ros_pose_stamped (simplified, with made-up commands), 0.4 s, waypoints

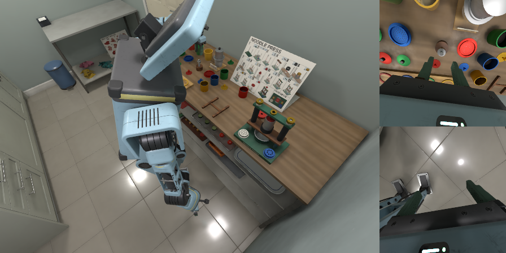R 117 -300 393, 0 0 -100, -2 -100 0, 110. L 320 566 1009, -1 0 -100, 42 -91 0, 44. Base. Camera 142 -610 1716, 2 60 -80, 99 -14 -8
right_pose: {position: {x: 0.1173, y: -0.3001, z: 0.3929}, orientation: {x: -1.000, y: 0.008, z: -0.001, w: 0.001}}
right_gripper: {position: 0.1100}
left_pose: {position: {x: 0.3200, y: 0.5657, z: 1.0090}, orientation: {x: 0.976, y: 0.216, z: -0.003, w: 0.001}}
left_gripper: {position: 0.0439}
base: {forward: 0.0000, left: 0.0000, turn_left: 0.000}

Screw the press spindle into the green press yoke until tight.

right_pose: {position: {x: 0.1176, y: -0.3002, z: 0.3933}, orientation: {x: -1.000, y: 0.000, z: 0.000, w: 0.000}}
left_pose: {position: {x: 0.3183, y: 0.5713, z: 0.9980}, orientation: {x: 0.965, y: 0.263, z: -0.003, w: 0.001}}
